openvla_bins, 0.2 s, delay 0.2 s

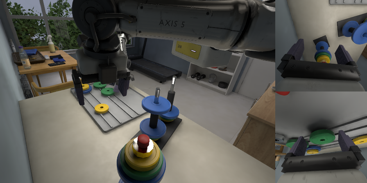R -158 -32 936, -39 87 30, 41 46 -79, 94. L -86 2 344, -14 79 60, 88 -18 44, 94. Base. Camera 479, 6 -88 -48

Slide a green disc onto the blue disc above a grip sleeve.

120 132 126 128 128 128 255 128 128 128 128 128 128 255 128 128 128
